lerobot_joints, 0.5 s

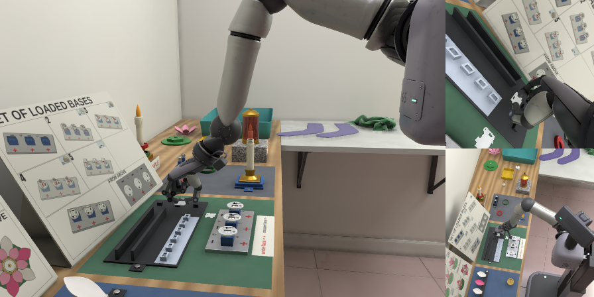R joints 116 11 -4 103 -18 26 4, 520 -206 26, 2 0 -100, 100 6 2, 7, tips 15 26 90, 15 53 92, 6 37 54, -9 36 48. Torso joints 812. Base. Camera 304 532 353, 16 -96 -25, -99 -16 -1
{"j1.pos": 116.1, "j2.pos": 10.6, "j3.pos": -3.6, "j4.pos": 103.3, "j5.pos": -17.7, "j6.pos": 26.1, "j7.pos": 3.6, "grip.pos": 8, "thumb_x.pos": 14.9, "thumb_y.pos": 26.1, "thumb_z.pos": 90.2, "index_x.pos": 15.1, "index_y.pos": 53.2, "index_z.pos": 91.8, "middle_x.pos": 5.6, "middle_y.pos": 37.3, "middle_z.pos": 54.2, "ring_x.pos": -8.5, "ring_y.pos": 35.8, "ring_z.pos": 48.4, "t1.pos": 812.0, "forward.pos": 0.0, "left.pos": 0.0, "turn_left.pos": 0.0}

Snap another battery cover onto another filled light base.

{"j1.pos": 119.2, "j2.pos": -6.2, "j3.pos": 1.6, "j4.pos": 116.2, "j5.pos": 21.6, "j6.pos": 45.6, "j7.pos": 7.1, "grip.pos": 0, "thumb_x.pos": 15.3, "thumb_y.pos": 29.2, "thumb_z.pos": 88.9, "index_x.pos": 16.1, "index_y.pos": 49.2, "index_z.pos": 88.8, "middle_x.pos": 5.6, "middle_y.pos": 37.3, "middle_z.pos": 54.1, "ring_x.pos": -8.5, "ring_y.pos": 35.0, "ring_z.pos": 49.0, "t1.pos": 812.0, "forward.pos": 0.1, "left.pos": 0.0, "turn_left.pos": 0.0}
